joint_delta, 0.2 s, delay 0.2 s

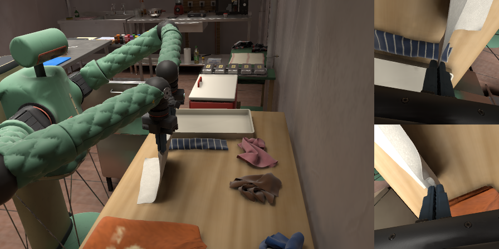R joints 123 62 -106 123 109 -93 -10, 608 -291 204, 0 -1 -100, 94 -35 0, 2. L joints 118 22 -100 112 -67 94 -4, 609 -37 204, 0 21 -98, -100 0 0, 2. Torso joints 507. Base. Camera 799 -1165 746, -10 88 -46, 99 9 -4

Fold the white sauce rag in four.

R464478489458466526475498 L474493478461464489466503 B500500500
